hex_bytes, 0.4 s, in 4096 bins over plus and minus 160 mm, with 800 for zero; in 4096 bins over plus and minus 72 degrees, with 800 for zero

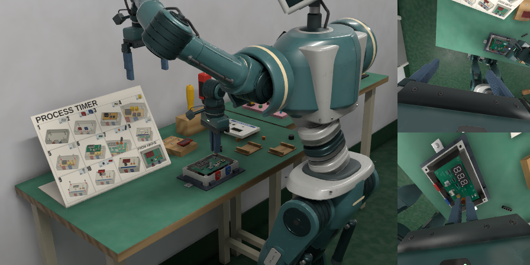R 24 729 1605, -1 100 0, -49 -1 87, 11. L -154 379 1362, 0 100 0, 71 0 71, 110. Base. Camera 818, -2 38 92, 100 4 0

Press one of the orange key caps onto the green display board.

7F07548CA8007FE681FFC800800800800800800000800800800
